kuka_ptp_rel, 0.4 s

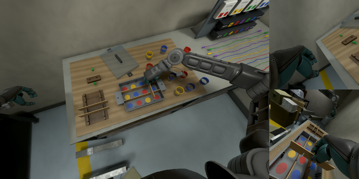R joints 66 65 -79 107 110 -57 -58, 463 -206 129, 1 5 -100, 5 100 5, 0, tips 15 41 124, 24 54 126, 6 54 125, -10 42 56. L joints 65 81 -68 109 67 -56 32, 546 420 200, 0 0 -100, -100 1 0, 27, tips 15 -26 124, 23 -68 125, 6 -68 125, -10 -40 66. Torso joints 417. Base. Camera 216 -20 697, 38 -14 -91, -34 -94 0

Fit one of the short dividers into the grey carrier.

R: PTP_REL {A1 -1.43, A2 0.16, A3 0.13, A4 -1.73, A5 1.01, A6 -0.05, A7 -3.56}
L: GRIP(27.5)
